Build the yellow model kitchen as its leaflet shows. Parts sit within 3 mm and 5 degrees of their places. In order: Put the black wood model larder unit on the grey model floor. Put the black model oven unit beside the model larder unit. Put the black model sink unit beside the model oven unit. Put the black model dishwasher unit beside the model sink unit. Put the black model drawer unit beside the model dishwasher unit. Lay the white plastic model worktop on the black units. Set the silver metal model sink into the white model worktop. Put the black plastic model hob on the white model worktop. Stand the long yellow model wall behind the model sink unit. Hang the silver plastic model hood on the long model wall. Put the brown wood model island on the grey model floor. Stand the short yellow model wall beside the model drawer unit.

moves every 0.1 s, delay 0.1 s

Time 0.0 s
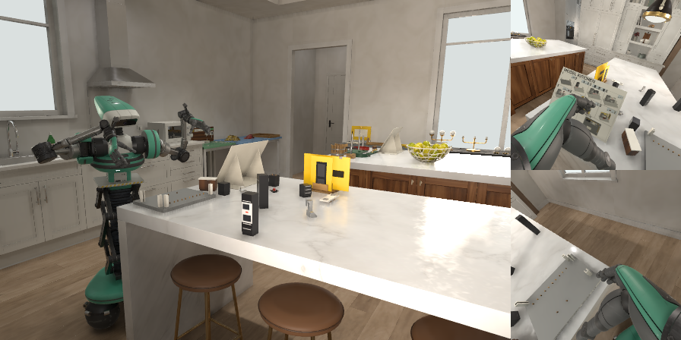C512 R333582713574563522489544411096t515488623i521606624m504606625r487607622l472604602e226574702 L406558830513566426401504486096t515512623i521394624m504394625r487393622l472396602e361605895

hold
R500497500 L500497501
R499490501e501495502 L499491501e510497493
R499481501e501487504 L499483501e516491488
R499473501e500479505 L499474501e517483487
R499472501499500500500e501477505 L499472501500500500500e517477488
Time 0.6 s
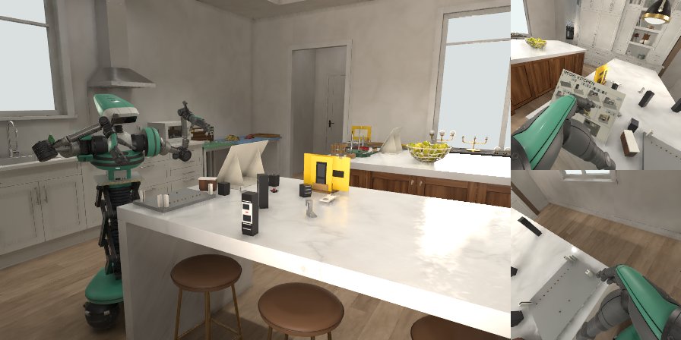C512 R332575713574563522489544411096t515488623i521606624m504606625r487607622l472604602e226569703 L406551831513566426401504486096t515512623i521394624m504394625r487393622l472396602e367601891

R500471501e501477505 L500471501e516476489
R501475500500500500500e500478504 L500474499e512478491
R501478499e499479504 L501478499e508480492
R500480499e499480504 L501479498e507481492
R500479499e499480504 L500478499e509480490
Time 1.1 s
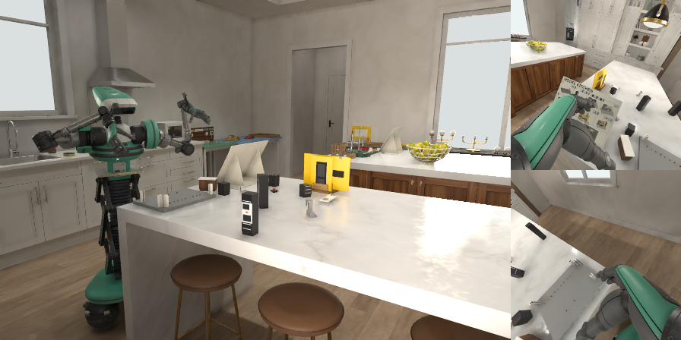C512 R332560713574563522489543411096t515488623i521606624m504606625r487607622l472604602e226558705 L406537831513566426401504486096t515512623i521394624m504394625r487393622l472396602e373589886

R500482499e499481503 L500481499e509483488
R500489499501500500500e498486503 L500488499e505490488
R500497499 L501496499e502497491
L501500499500500501500
hold
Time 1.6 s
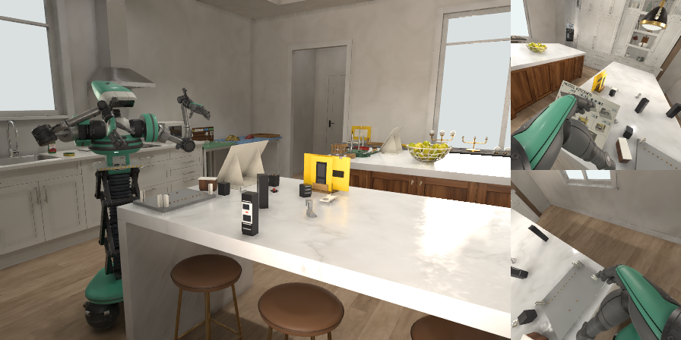C512 R332557713574563522489544411096t515488623i521606624m504606625r487607622l472604602e225552707 L407533830513566426401504486096t515512623i521394624m504394625r487393622l472396602e375585882

hold
hold
hold
R500499501501500500500
R500500503503500499500
R499502505506500498500
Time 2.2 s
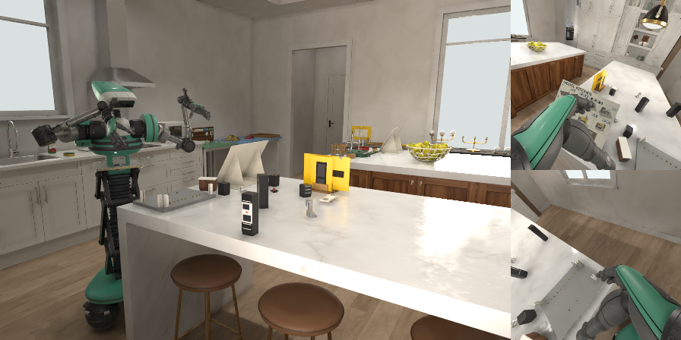C512 R333557713574563523489546412096t515488623i521606624m504606625r487607622l472604602e225553707 L407533830513566426401504486096t515512623i521394624m504394625r487393622l472396602e375585882

R498503507510500497500e493503501
R498503508513501497500e492501501
R497502510516501496500e490503501
R496502512520501495500e488504502
R495500514523502494500e486504503
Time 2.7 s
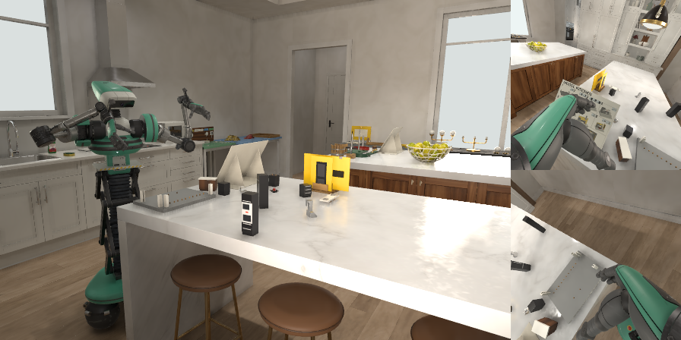C512 R332558718578553535491563423096t515488623i521606624m504606625r487607622l472604602e221555707 L407533830513566426401504486096t515512623i521394624m504394625r487393622l472396602e375585882

R495497516526503493500e484503504
R494496517529504493500e482506504
R493491516532505493500e481505505
R492486515535506493500e479505506
R491481513538507492500e479505507
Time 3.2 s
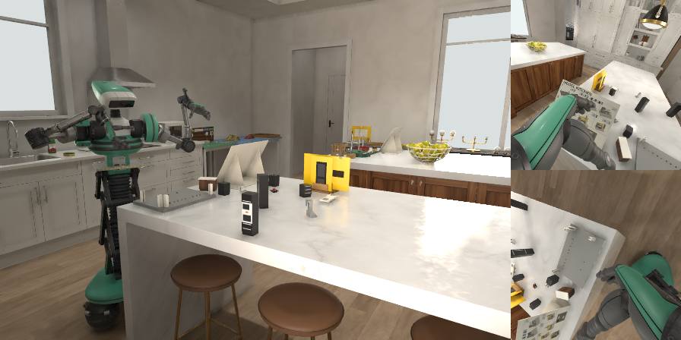C512 R329554726585522548496593464096t515488623i521606624m504606625r487607622l472604602e212557709 L407533830513566426401503486096t515512623i521394624m504394625r487393622l472396602e375585882

R490478511541509492500e478506508
R489472506544510493500e477505509
R488466501546511493500e476501511
R487465494548512494500e475501512
R485463487550512494500e475501513
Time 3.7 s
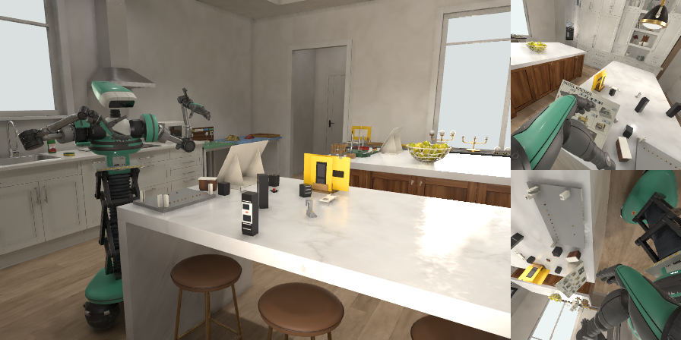C512 R324539729593480531507592538096t515488623i521606624m504606625r487607622l472604602e200558714 L407532830513566426401504486096t515512623i521394624m504394625r487393622l472396602e375585882

R484463479552513495500e475500514
R482464471554514495500e475498516
R481467465555514496500e474497517
R479472459556513496500e476496517
R477477455556513496500e477494518
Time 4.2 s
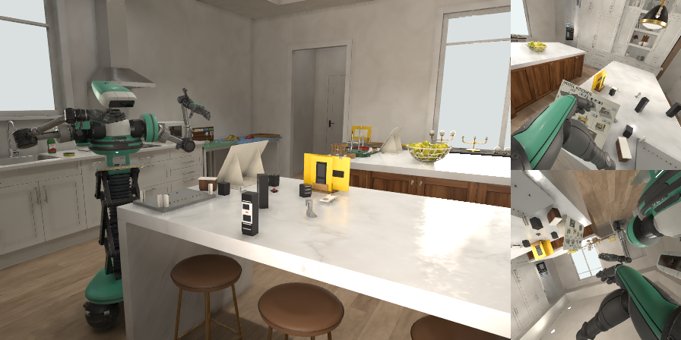C512 R316522714593469480528524593096t515488623i521606624m504606625r487607622l472604602e187557722 L407533830513566426401504486096t515512623i521394624m504394625r487393622l472396602e375585882

R475483452557513496500
R474490451557513496500
R473499451556513496500
R472505454555513496500
R472510458554513495500
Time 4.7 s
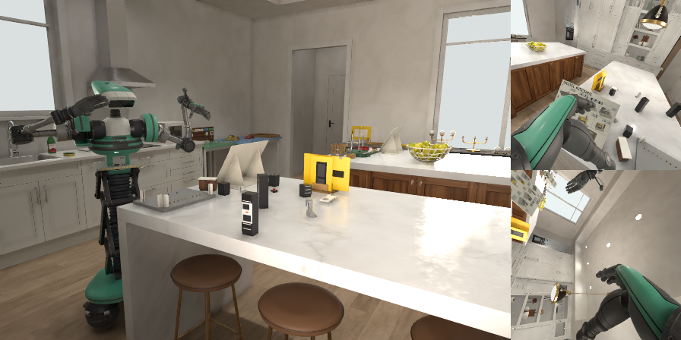C512 R303518688583506445546437563096t515488623i521606624m504606625r487607622l472604602e177551731 L407533830513566426401504486096t515512623i521394624m504394625r487393622l472396602e375585882

R473515463553512495500
R473520468551512495500
R474522474549511495500
R475523481547511494500
R477525487545511495500
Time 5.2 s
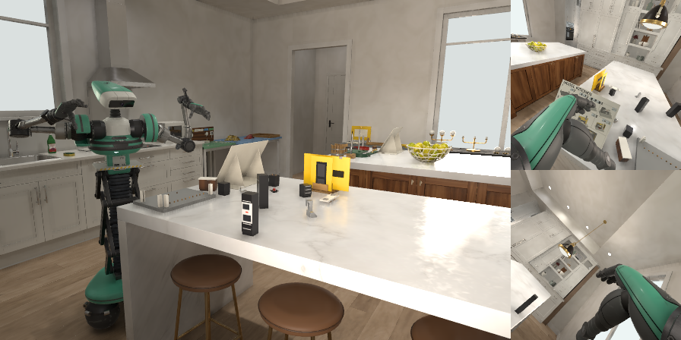C512 R288531671574552457544415471096t515488623i521606624m504606625r487607622l472604602e171543741 L407533830513566426401504486096t515512623i521394624m504394625r487393622l472396602e375585882

R479524492542511495500
R482523498539510496500
R484521502536509496500
R486520505533508496500e498487511
R488518507531508497500e499486510
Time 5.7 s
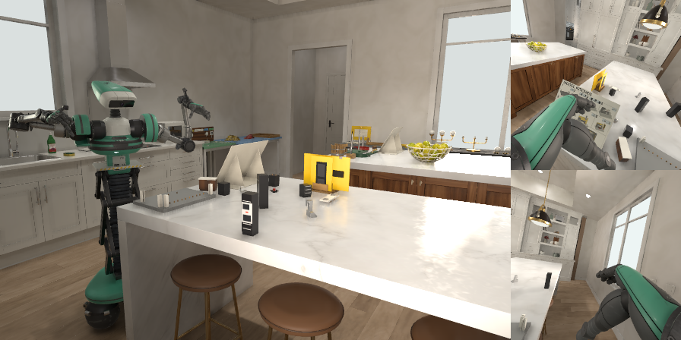C512 R279544671573567486529452417096t515488623i521606624m504606625r487607622l472604602e168536747 L407533830513566426401504486096t515512623i521394624m504394625r487393622l472396602e375585882

R490515509528507497500e500487509
R492512509524506498500e500489507
R494511509520506498500e500490507
R495509508517505499500e500492505
R496507507514504499500e500494504
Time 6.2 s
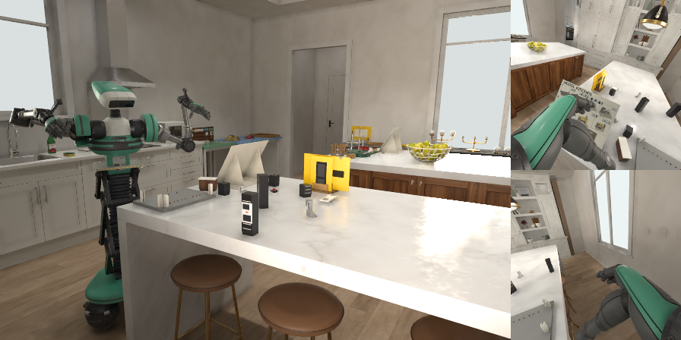C512 R275550676575566504517486402096t515488623i521606624m504606625r487607622l472604602e168530751 L407533830513566426401504486096t515512623i521394624m504394625r487393622l472396602e375585882

R497503506510502499500e500496503
R499503504507501499500e501496502
R500501502e501497501
hold
hold
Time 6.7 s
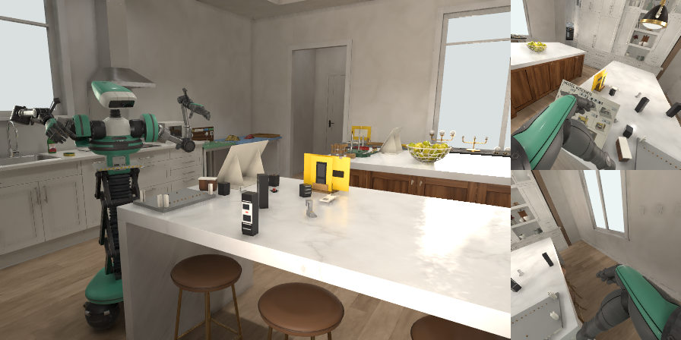C512 R274551679576564511514500401096t515488623i521606624m504606625r487607622l472604602e168528752 L407533830513566426401504486096t515512623i521394624m504394625r487393622l472396602e375585882

R499500500
hold
L499502496500501500500
L498507485500504500500e492502507
L496513473500507500500e484503515
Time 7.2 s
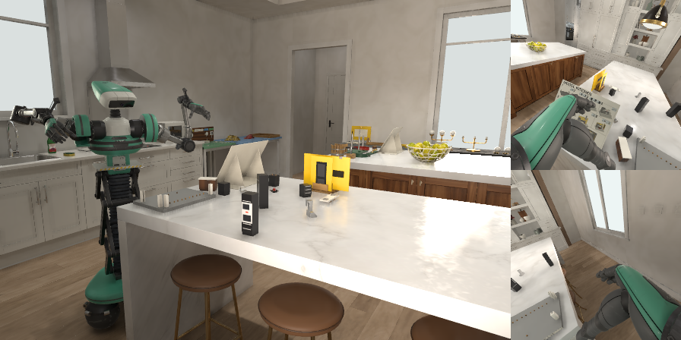C512 R274551679576564511515500401096t515488623i521606624m504606625r487607622l472604602e168528752 L406534828511566426401504488096t515512623i521394624m504394625r487393622l472396602e374585883

L495518462500510500500e485504513
R500500500 L494521456500512501500e491506505
L494522452500513501500e495505502
L494522451499513501500e497503500
L494523451499513500500e500503497
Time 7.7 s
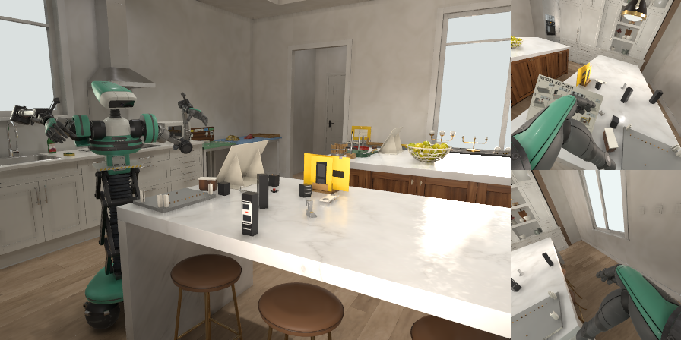C512 R274551679576564511515500401096t515488623i521606624m504606625r487607622l472604602e168528752 L403544806495567425400502509096t515512623i521394624m504394625r487393622l472396602e370587886

L494523451499513500500e504502494
L494523450500513500500
L494523450500513501500
L494523450500513501500
L494523450499513500500
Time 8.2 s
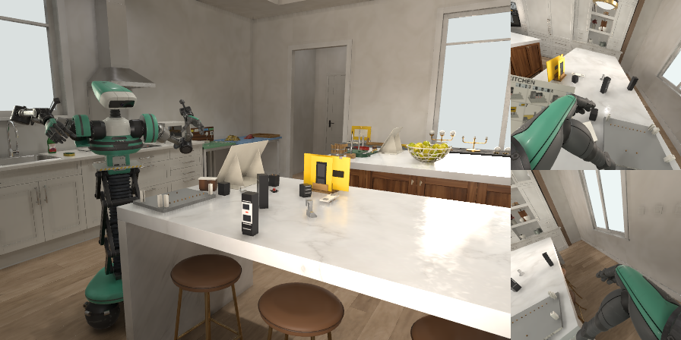C512 R274552679576564511515500401096t515488623i521606624m504606625r487607622l472604602e168528752 L399555784479566428404501529096t515512623i521394624m504394625r487393622l472396602e374584884

L494523450499512500500
L494522453500512500500
L494519458500511500500
L495516464500509500500
L496513471499507500500e514470493
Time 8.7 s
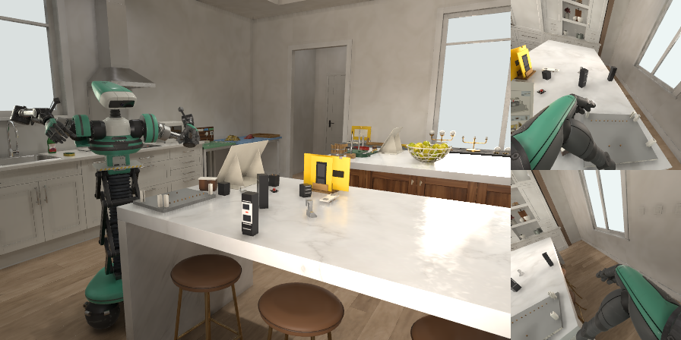C512 R274552679576564511515500401096t515488623i521606624m504606625r487607622l472604602e168528752 L396566761463566435413500549096t515512623i521394624m504394625r487393622l472396602e383571880

L498509479499505500500e510476495
L499505489
hold
L500499500500500500500
hold
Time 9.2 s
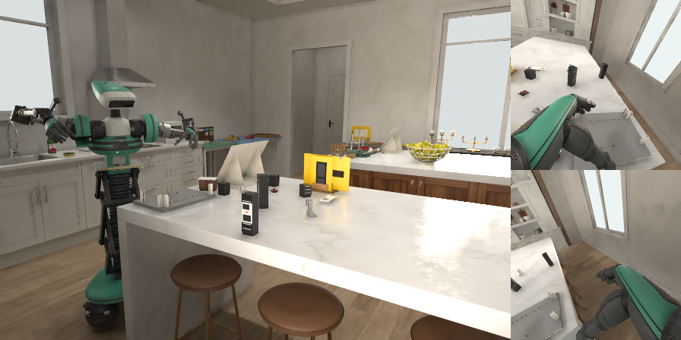C512 R274552679576564511515500401096t515488623i521606624m504606625r487607622l472604602e168528752 L395569754459566437416500554096t515512623i521394624m504394625r487393622l472396602e386565879

hold
hold
B500498502
B500496504
B500493507
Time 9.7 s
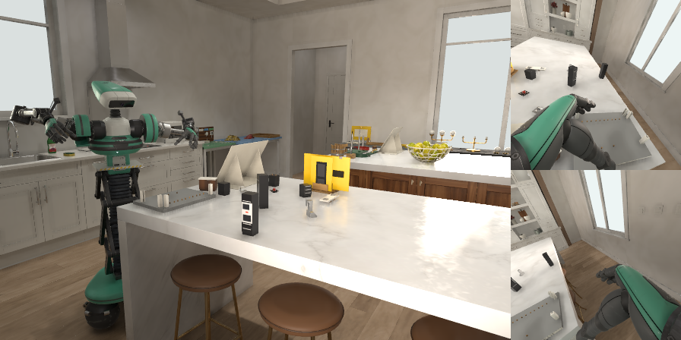C512 R274551678576564511515500401096t515488623i521606624m504606625r487607622l472604602e168528751 L395569754459565436415500553096t515512623i521394624m504394625r487393622l472396602e385565879

B499491509
B499488512
B499486515
B500484518
B499482520
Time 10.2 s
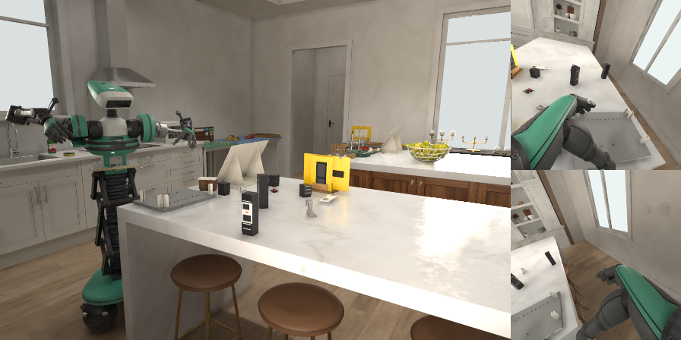C512 R275551675575564515520500402096t515488623i521606624m504606625r487607622l472604602e166528743 L392569756462566435413500550096t515512623i521394624m504394625r487393622l472396602e376565881

B499479522
B499476525
B499474528
B499472530
B499470532
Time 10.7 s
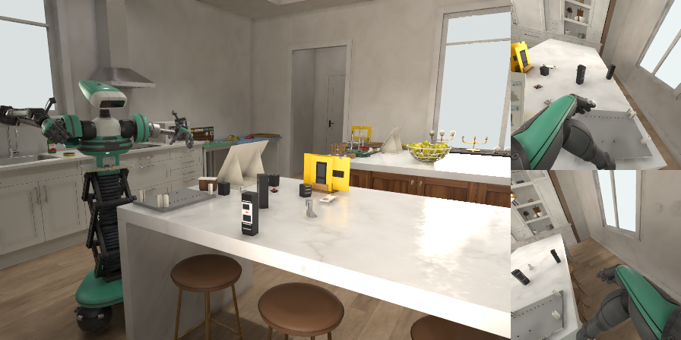C512 R277551669573564522530500404096t515488623i521606624m504606625r487607622l472604602e162528727 L385569761469566431409500541096t515512623i521394624m504394625r487393622l472396602e359565883

L500500500 B499467534
B499465537
B499463539
B499461541
B499459543
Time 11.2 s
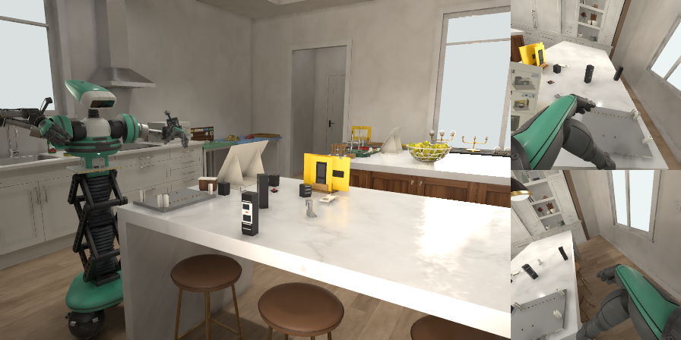C512 R281551661570564531541500409096t515488623i521606624m504606625r487607622l472604602e160528703 L377569766478566428404500529096t515512623i521394624m504394625r487393622l472396602e334565884

B499458545
B499456547
B499454549
B500452551
B500450553
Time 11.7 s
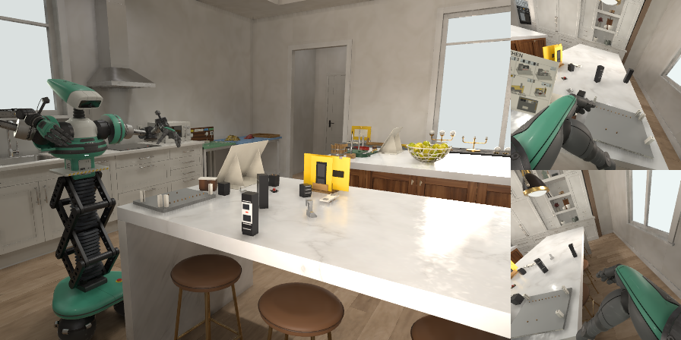C512 R289551650563564544557499418096t515488623i521606624m504606625r487607622l472604602e161528672 L364569771492565425401500511096t515512623i521394624m504394625r487393622l472396602e303565880

B499449554
B499447556
B500446557
B500445559
B499444560
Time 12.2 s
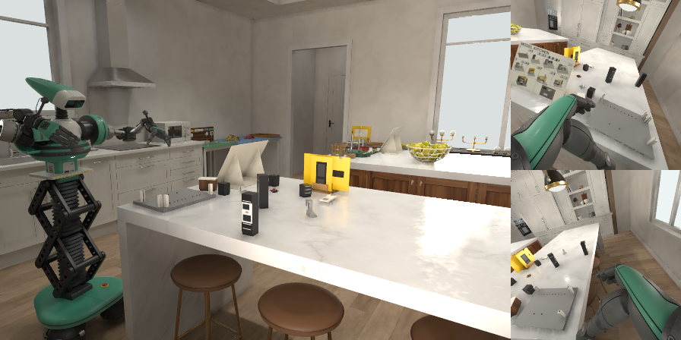C512 R299551640553564555573500431096t515488623i521606624m504606625r487607622l472604602e170528637 L348569774507566425400500491096t515512623i521394624m504394625r487393622l472396602e268565868

B499442561
B500441562
B500441563
B500440564
B500439565
